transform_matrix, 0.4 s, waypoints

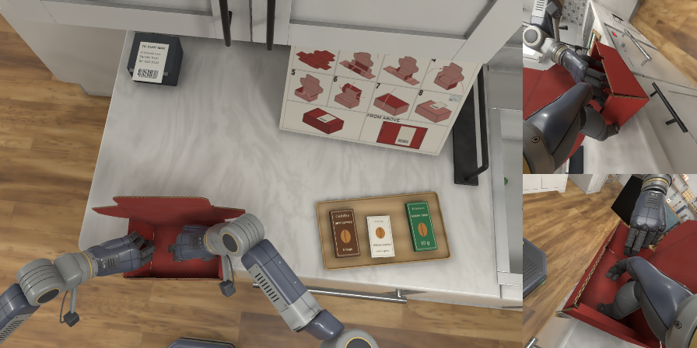R 494 -33 932, 0 1 -100, -10 99 1, 55, tips 15 12 125, 24 82 126, 7 83 125, -10 40 66, -22 39 60. L 494 108 954, 50 0 -86, -11 99 -7, 31, tips 15 -25 125, 24 -73 125, 7 -69 125, -10 -41 66, -22 -40 59. Base. Camera 381 -195 1990, 30 3 -95, 11 -99 1
right matrix: -0.995 -0.101 0.000 0.494 -0.101 0.995 0.005 -0.033 -0.001 0.005 -1.000 0.932; gripper: 0.055; thumb: 0.015 0.012 0.125; index: 0.024 0.082 0.126; middle: 0.007 0.083 0.125; ring: -0.010 0.040 0.066; little: -0.022 0.039 0.060
left matrix: -0.856 -0.115 0.504 0.494 -0.136 0.991 -0.005 0.108 -0.499 -0.073 -0.864 0.954; gripper: 0.031; thumb: 0.015 -0.025 0.125; index: 0.024 -0.073 0.125; middle: 0.007 -0.069 0.125; ring: -0.010 -0.041 0.066; little: -0.022 -0.040 0.059
base: 0.000 0.000 0.000

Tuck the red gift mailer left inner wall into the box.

right matrix: -0.995 -0.104 -0.001 0.494 -0.104 0.995 0.002 -0.035 0.001 0.002 -1.000 0.922; gripper: 0.059; thumb: 0.014 0.009 0.125; index: 0.023 0.082 0.125; middle: 0.007 0.084 0.126
left matrix: -0.856 -0.116 0.504 0.494 -0.136 0.991 -0.005 0.111 -0.498 -0.073 -0.864 0.954; gripper: 0.026; thumb: 0.015 -0.030 0.125; index: 0.024 -0.074 0.126; middle: 0.006 -0.068 0.125; little: -0.021 -0.039 0.060
